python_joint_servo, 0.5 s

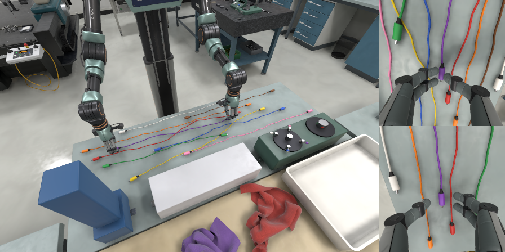R joints 17 19 63 19 -81 -6, 493 -400 889, 0 0 -100, 100 -4 0, 44, tips 0 -31 146, 12 30 147, -12 30 147. L joints 24 -3 57 -3 -82 2, 539 211 890, 0 0 -100, -100 -1 0, 8, tips 0 11 142, 12 -13 145, -12 -13 145. Torso joints 932. Base. Camera 1071 -217 1571, -61 22 -76, 38 93 -3
right.servo_j([0.296, 0.336, 1.098, 0.327, -1.415, -0.113])
right.gripper.move(0.044)
right.move_thumb(0.000, -0.031, 0.146)
right.move_index(0.012, 0.030, 0.147)
right.move_middle(-0.012, 0.030, 0.147)
left.servo_j([0.421, -0.051, 1.003, -0.047, -1.423, 0.035])
left.gripper.move(0.008)
left.move_thumb(0.000, 0.011, 0.142)
left.move_index(0.012, -0.013, 0.145)
left.move_middle(-0.012, -0.013, 0.145)
torso.move(0.932)
base.move(0.000, 0.000, 0.000)

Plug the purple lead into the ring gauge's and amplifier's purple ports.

right.servo_j([0.329, 0.315, 0.973, 0.308, -1.322, -0.142])
left.servo_j([0.454, -0.047, 0.867, -0.044, -1.318, 0.039])
left.gripper.move(0.022)
left.move_thumb(0.000, 0.021, 0.146)
left.move_index(0.012, -0.019, 0.147)
left.move_middle(-0.012, -0.019, 0.147)
